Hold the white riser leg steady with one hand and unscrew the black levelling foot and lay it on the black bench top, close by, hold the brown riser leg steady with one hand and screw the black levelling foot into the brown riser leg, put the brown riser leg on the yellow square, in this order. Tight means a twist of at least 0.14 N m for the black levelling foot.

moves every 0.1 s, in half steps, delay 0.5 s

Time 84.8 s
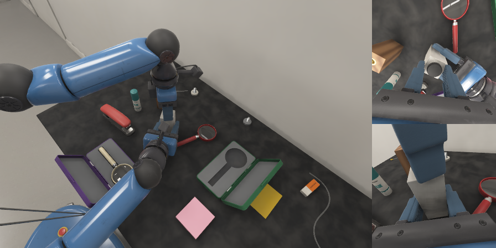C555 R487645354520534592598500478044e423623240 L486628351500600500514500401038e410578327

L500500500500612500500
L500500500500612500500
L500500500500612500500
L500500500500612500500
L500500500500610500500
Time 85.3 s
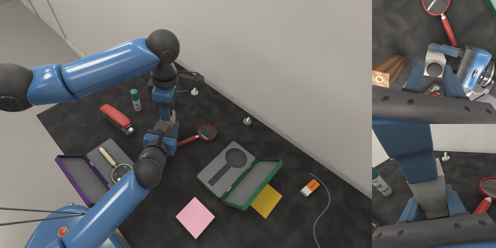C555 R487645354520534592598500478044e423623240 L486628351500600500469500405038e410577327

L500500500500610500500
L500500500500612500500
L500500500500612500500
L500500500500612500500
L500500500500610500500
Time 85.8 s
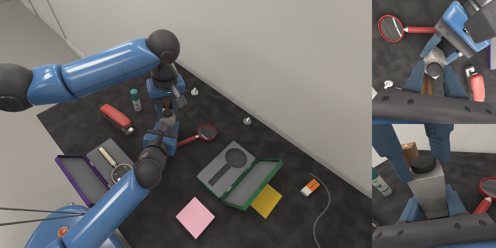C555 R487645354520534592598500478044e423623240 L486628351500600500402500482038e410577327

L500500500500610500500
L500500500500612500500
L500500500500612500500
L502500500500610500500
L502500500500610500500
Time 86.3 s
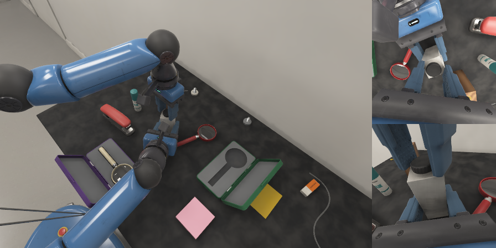C555 R487645354520534592598500478044e423623240 L486628351500600500436500577038e410578327

L500500500500612500500
L500500500500612500500
L500500500502610500500
L500500500502610500500
L500500500500612500500
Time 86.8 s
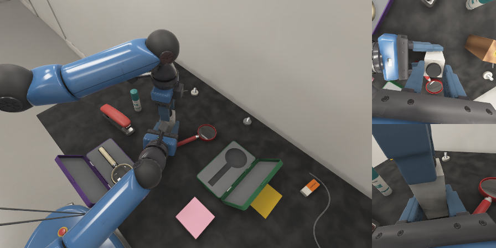C555 R487645354520534592598500478044e423623240 L486628351500600500535500593038e410578327

L500500500500612500500
L500500500500610500500
L500500500500610500500
L500500500500612500500
L500500500500586500462
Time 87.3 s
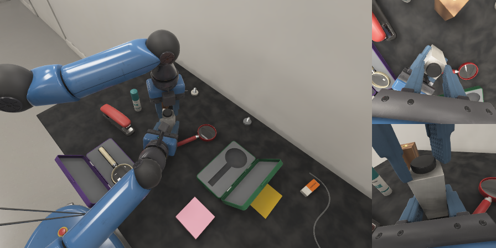C555 R487645354520534592598500478044e423623240 L486628350500600500599500515038e410578327

L500500500500540500500
L500500500500510500500
hold
hold
L500500502
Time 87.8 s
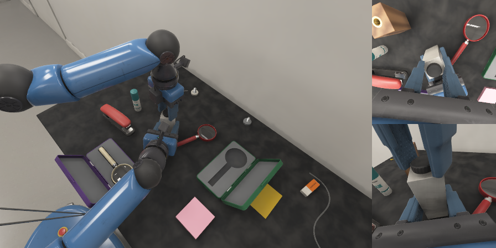C555 R487645354520534592598500478044e423623240 L486628351500600500561500421038e410578327

L500500502500474500500
L500500502500430500500
L500500502500400500500
L500500502500390500500
L500500502500388500500
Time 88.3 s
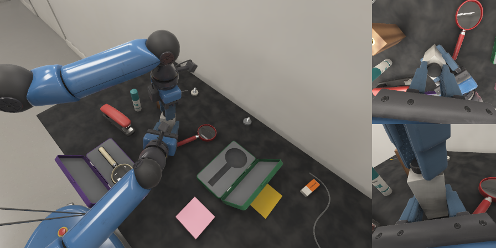C555 R487645354520534592598500478044e423623240 L486628350500600500546500411029e410578327

L500500502500388500500
L500500500500388500500
L500500500500388500500
L500500502500390500500
L500500502500390500500
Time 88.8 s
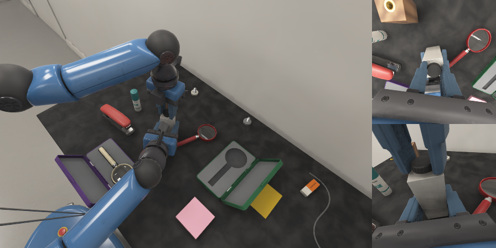C555 R487645354520534592598500478044e423623240 L486628350500600500591500458028e410578327

L500500502500388500500
L500500502500388500500
L500500502500388500500
L500500502500388500500
L500500502500388500500
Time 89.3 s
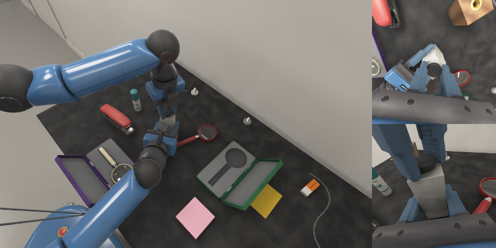C555 R487645354520534592598500479044e423623240 L486628350500600500581500559028e410578327

L500500502500388500500
L500500502500388500500
L500500502500390500500
L500500502500390500500
L500500502500388500500
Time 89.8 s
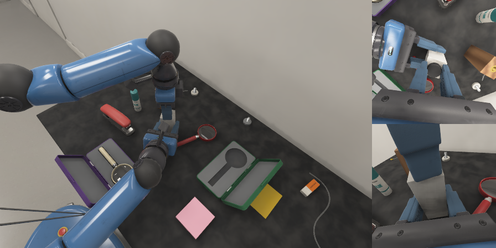C555 R487645354520534592598500478044e423623240 L486628350500600500488500599028e410577327

L500500502500388500500
L500500502500388500500
L500500500500390500500
L500500500500388500500
L500500500500388500500
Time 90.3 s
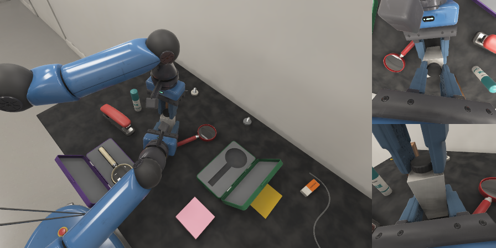C555 R487645354520534592598500478044e423623240 L486628350500600500408500538028e410577327

L500500502500388500500
L500500502500390500500
L500500502500390500500
L500500502500414500500
L500500500500458500500
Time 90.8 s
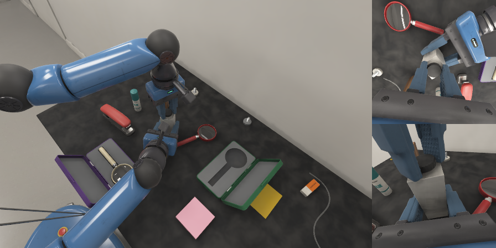C555 R487645354520534592598500479044e423623240 L486628350500600500422500438028e410578327

hold
hold
L500500502500500500515
L500500502500500500510
hold
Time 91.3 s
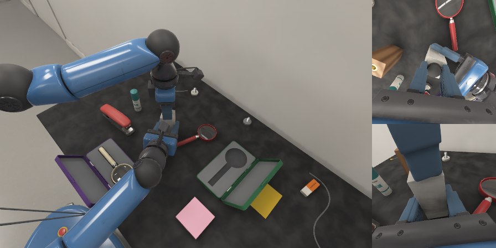C555 R487645354520534592598500478044e423623240 L486628350500600500509500400028e410578327

hold
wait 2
L500500498500508500500
L502500498500548500500
L502500500500590500500
L500500500500606500500
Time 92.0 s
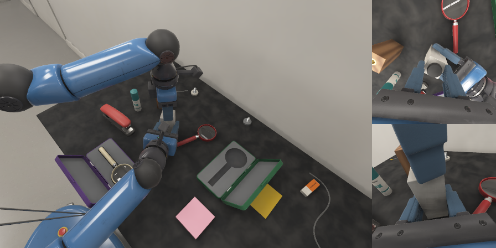C555 R487645354520534592598500478044e423623240 L486628351500600500514500401038e410578327

L500500500500610500500
L500500500500612500500
L500500500500612500500
L500500500500612500500
L500500500500612500500
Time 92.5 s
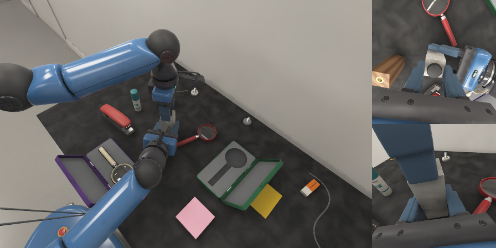C555 R487645354520534592598500478044e423623240 L486628351500600500468500405038e410577327

L500500500500610500500
L500500500500610500500
L500500500500612500500
L500500500500612500500
L500500500500610500500
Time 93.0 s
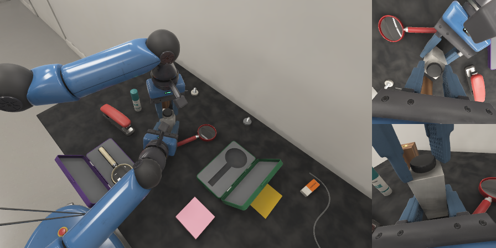C555 R487645354520534592598500478044e423623240 L486628351500600500402500482038e410577327

L500500500500610500500
L500500500500610500500
L500500500500610500500
L500500500500612500500
L500500500500612500500
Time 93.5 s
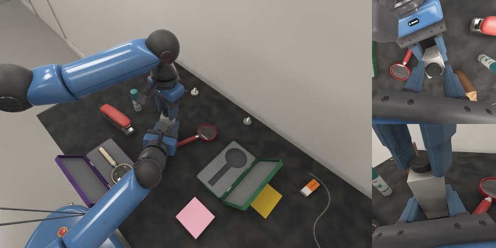C555 R487645354520534592598500478044e423623240 L486628351500600500436500577038e410578327

L500500500502610500500
L502500500502612500500
L502500498500612500500
L500500500500612500500
L500500500500610500500
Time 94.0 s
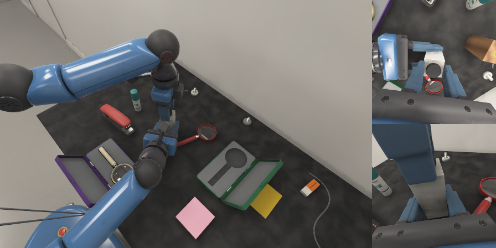C555 R487645354520534592598500478044e423623240 L486628351500600500535500594038e410578327

L500500500500610500500
L500500500500612500500
L500500500500612500500
L500500500500612500500
L500500500500604500462
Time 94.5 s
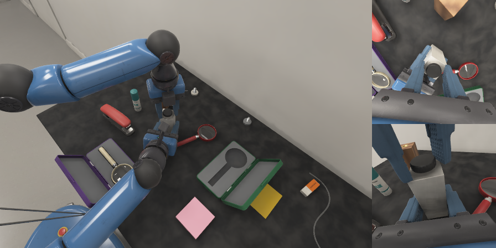C555 R487645354520534592598500478044e423623240 L486628351500600500599500515038e410578327

L500500500500564500500
hold
hold
L500498502500500500500
hold
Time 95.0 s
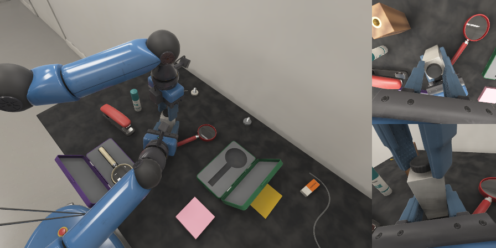C555 R487645354520534592598500478044e423623240 L486628351500600500561500421038e410577327

L500498502500492500500
L500498500500452500500
L500498500500410500500
L500498500502392500500
L500498500500390500500
L500498500500390500500
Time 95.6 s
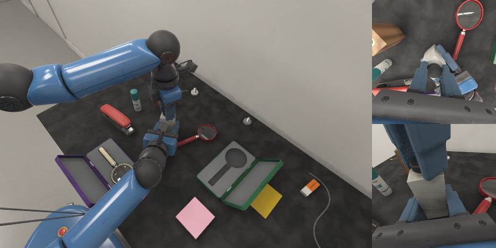C555 R487645354520534592598500478044e423623240 L486628350500600500546500411028e410577327

L500498502500388500500
L500498500500388500500
L500498500500388500500
L500498500500388500500
L500498500500390500500
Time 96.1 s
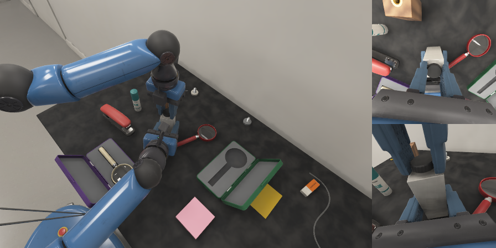C555 R487645354520534592598500478044e423623240 L486628350500600500595500468028e410578327

L500498502500390500500
L500498502500388500500
L500498502500388500500
L500498500500388500500
L500498500500388500500
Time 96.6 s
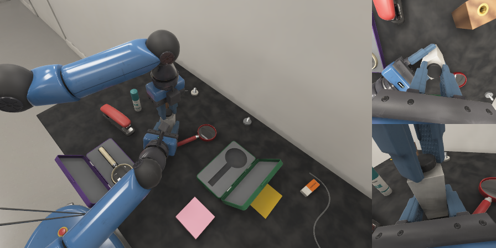C555 R487645354520534592598500478044e423623240 L486628350500600500574500568028e410578327

L500498500500388500500
L500498502500388500500
L500498502500390500500
L500498502500390500500
L500498502500388500500
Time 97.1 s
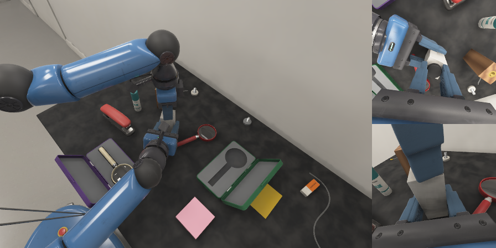C555 R487645354520534592598500478044e423623240 L486628350500600500477500597028e410578327

L500498500500388500500
L500498500500388500500
L500498500500390500500
L500498502500390500500
L500498502500388500500
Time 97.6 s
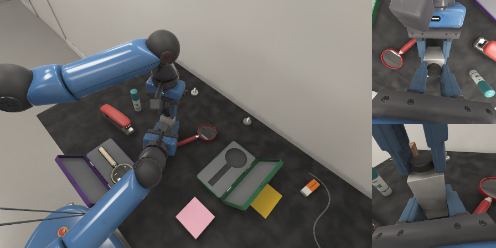C555 R487645354520534592598500478044e423623240 L486628350500600500404500528028e410577327

L500498502500388500500
L500498500500388500500
L500498500502396500500
L500498500502436500500
L500498500500478500500
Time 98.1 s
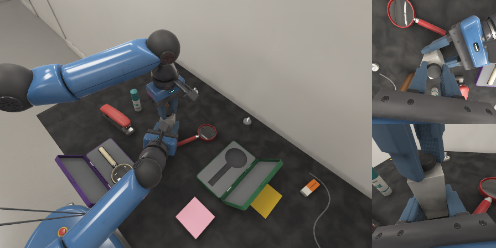C555 R487645354520534592598500478044e423623240 L486628350500600500429500430028e410577327

hold
hold
hold
hold
hold
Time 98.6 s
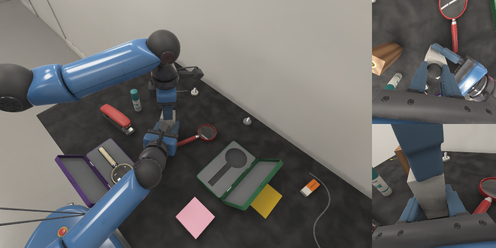C555 R487645354520534592598500478044e423623240 L486628350500600500512500401028e410577327

hold
L498496502
hold
hold
L500496500500500500514
L500496500500500500510
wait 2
L498502500500508500500
L500502500500548500500
L500500500500588500500
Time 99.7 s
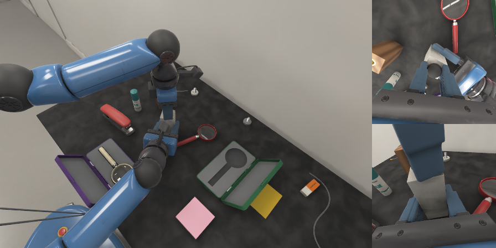C555 R487645354520534592598500478044e423623240 L486628351500600500513500401028e410578327

L500500500500606500500
L500500500500612500500
L500500500500612500500
L500500498500612500500
L500500498500610500500
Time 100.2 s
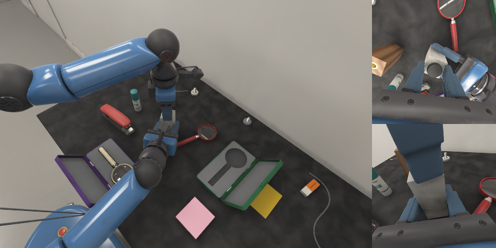C555 R487645354520534592598500478044e423623240 L486628351500600500498500400038e410577327

L500500500500610500500
L500500500500612500500
L500500500500612500500
L500500500500610500500
L500500500500610500500
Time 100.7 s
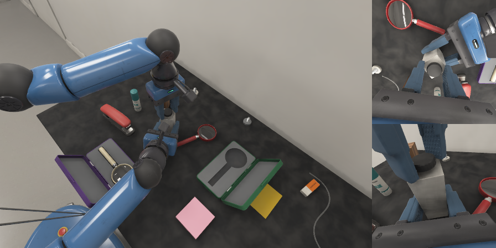C555 R487645354520534592598500478044e423623240 L486628351500600500412500452038e410577327

L500500500500612500500
L500500500500612500500
L500500500500612500500
L500498500500610500500
L500498500500610500500
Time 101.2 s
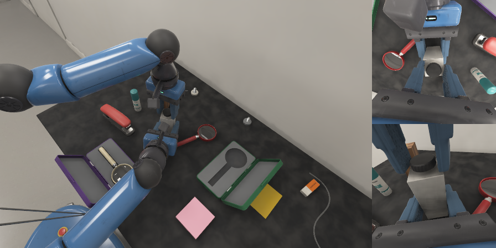C555 R487645354520534592598500478044e423623240 L486628351500600500415500553038e410578327

L500500500500612500500
L500500500500612500500
L500500500500610500500
L500500500502610500500
L500500500502612500500
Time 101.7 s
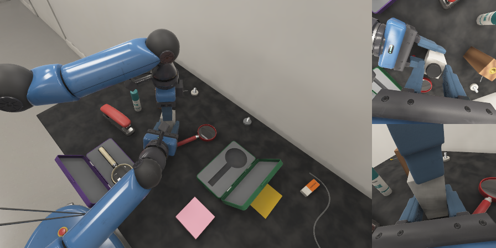C555 R487645354520534592598500478044e423623240 L486628351500600500504500600038e410578327

L500500500500612500500
L500500500500612500500
L500500500500610500500
L500500500500610500500
L500498500500612500500
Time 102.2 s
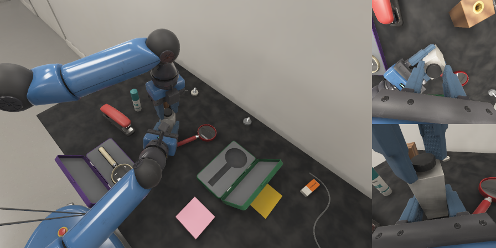C555 R487645354520534592598500478044e423623240 L486628351500600500589500545038e410578327

L500498500500604500462
L500500500500564500500
hold
hold
L500500500500500500500
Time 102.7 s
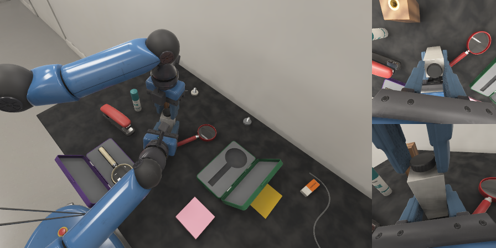C555 R487645354520534592598500478044e423623240 L486628351500600500583500444038e410578327

hold
L500500502500492500500
L500500502500452500500
L500500502500410500500
L500500502500392500500
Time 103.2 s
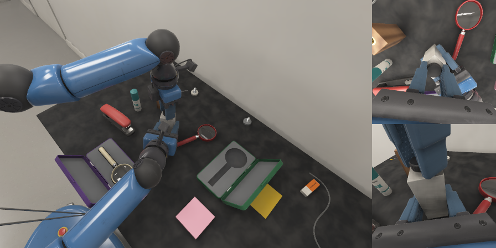C555 R487645354520534592598500478044e423623240 L486628350500600500546500411029e410578327

L500500502500388500500
L500500502500388500500
L500500502500388500500
L500500502500388500500
L500500502500388500500
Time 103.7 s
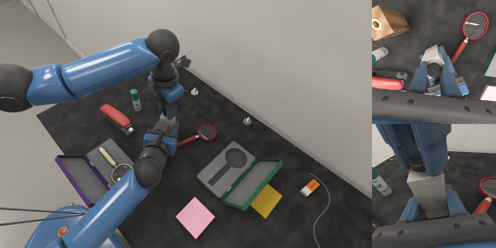C555 R487645354520534592598500478044e423623240 L486627350500600500574500432028e410578327

L500500502500388500500
L500500500500388500500
L500500500500388500500
L500500502500388500500
L500500502500388500500
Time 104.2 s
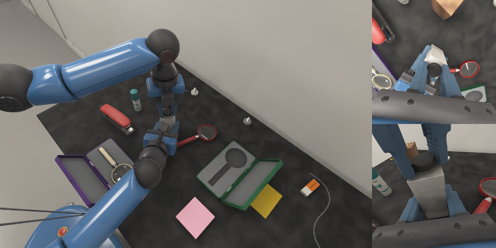C555 R487645354520534592598500478044e423623240 L486627350500600500595500531028e410578327

L500500502500388500500
L500500500500388500500
L500500500500388500500
L500500500500388500500
L500500500500388500500
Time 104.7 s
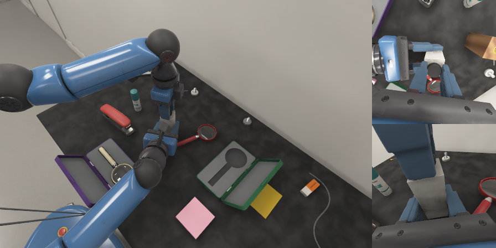C555 R487645354520534592598500478044e423623240 L486627350500600500520500598028e410577327

L500500500500390500500
L500500500500390500500
L500500500500388500500
L500500500500388500500
L500500500500388500500
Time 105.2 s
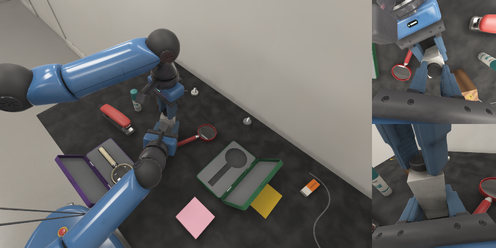C555 R487645354520534592598500478044e423623240 L486627350500600500424500564028e410577327

L500500500500390500500
L500500500500390500500
L500500502500388500500
L500500502500388500500
L500500500500396500500
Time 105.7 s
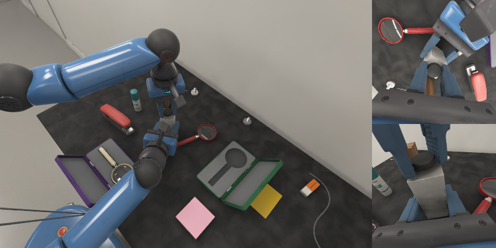C555 R487645354520534592598500478044e423623240 L486627350500600500406500465028e410577327

L500500500500436500500
L500500500500478500500
hold
hold
hold
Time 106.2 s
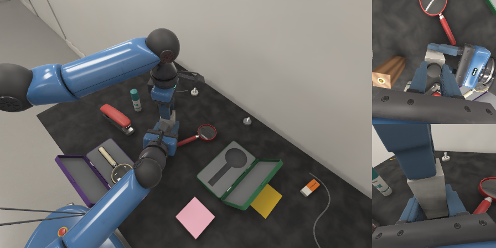C555 R487645354520534592598500478044e423623240 L486627350500600500485500401028e410577327

hold
hold
L500502502
hold
hold
L500502502500500500514
L500502502500500500510
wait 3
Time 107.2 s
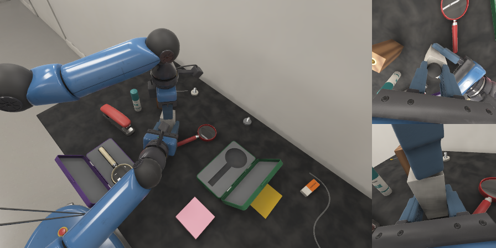C555 R487645354520534592598500478044e423623240 L486627350500600500513500401028e410577327

hold
L500500498500526500500
L500500498500570500500
L500500500500600500500
L502500500500610500500
L502498500500612500500
L500498500500612500500
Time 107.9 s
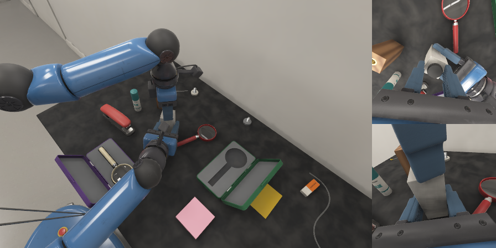C555 R487645354520534592598500478044e423623240 L486628351500600500513500401038e410578327

L500500500500610500500
L500500500500612500500
L500500500500612500500
L500500500500610500500
L500500500500610500500
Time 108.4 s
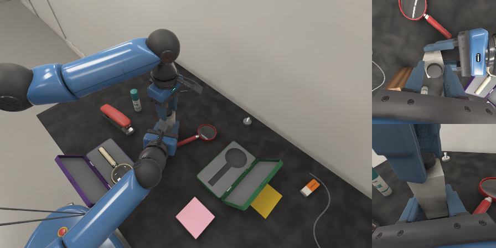C555 R487645354520534592598500478044e423623240 L486628351500600500432500427038e410577327

L500500500500612500500
L500500500500612500500
L500500500500610500500
L500500500500610500500
L500500500500612500500
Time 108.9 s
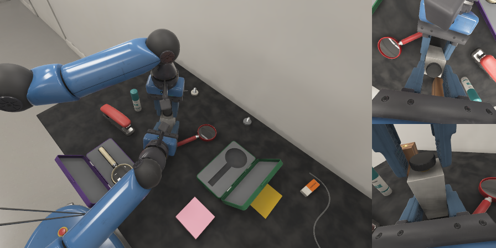C555 R487645354520534592598500478044e423623240 L486628351500600500403500523038e410577327

L500500500500612500500
L500500500500612500500
L500498500500610500500
L500498500500610500500
L500500500502610500500
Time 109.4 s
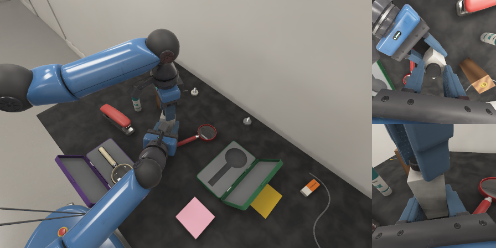C555 R487645354520534592598500478044e423623240 L486628351500600500473500596038e410578327

L500500500502612500500
L500500498500612500500
L500500500500612500500
L500500500500612500500
L500500500500612500500
